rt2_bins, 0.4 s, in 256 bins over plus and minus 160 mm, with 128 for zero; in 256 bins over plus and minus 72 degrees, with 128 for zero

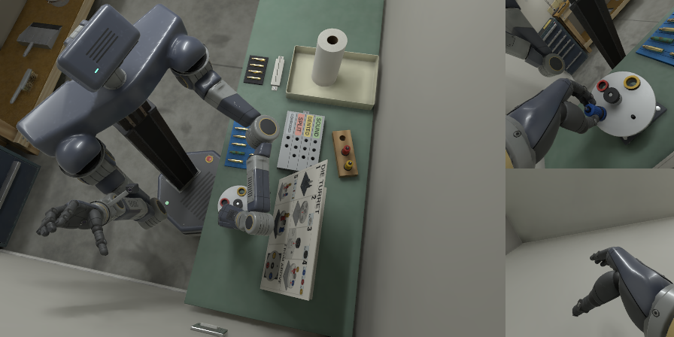R 350 -303 617, 82 -26 50, -52 -1 85, 96, tips 15 -12 123, 21 106 124, 4 106 125, -13 107 122, -28 104 102. L 445 -34 111, 0 0 -100, 96 29 0, 19, tips 16 -30 124, 24 -64 125, 6 -65 125, -10 -43 56, -22 -42 51. Base. Camera 700 -118 1271, -26 21 -94, 75 66 -6

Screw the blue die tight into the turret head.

0 128 128 128 128 128 128 0 128 128 128 128 128 128 128 128 128 128 128 128 128 128 128 128 128 128 128 128 160 199 131 136 130 129 124 129 128 123 129 128 128 128 128 128 128 128 128 128
